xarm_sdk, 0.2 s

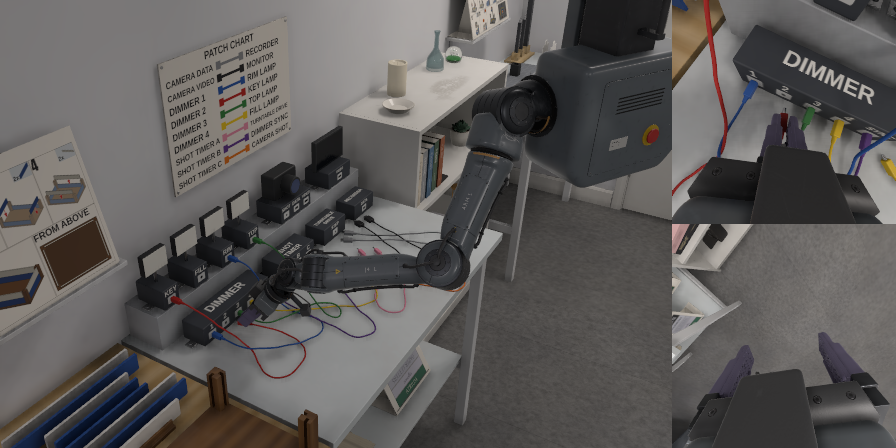R 448 -490 176, 0 0 -100, 0 -100 0, 94. L 307 751 44, 45 46 -76, 72 -70 0, 11. Base. Camera -1008 1194 1126, 76 -40 -51, -47 -88 0
right.set_servo_cartesian([448.1, -489.7, 175.9, -180.0, 0.0, 0.0])
right.set_gripper_position(850)
left.set_servo_cartesian([306.8, 750.7, 43.7, -180.0, -40.2, 45.7])
left.set_gripper_position(99)
base.move(0.0, 0.0, 0.0)

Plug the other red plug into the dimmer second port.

right.set_servo_cartesian([448.4, -489.5, 175.9, -180.0, 0.0, 0.0])
left.set_servo_cartesian([296.2, 754.5, 47.7, -180.0, -40.2, 37.2])
left.set_gripper_position(0)
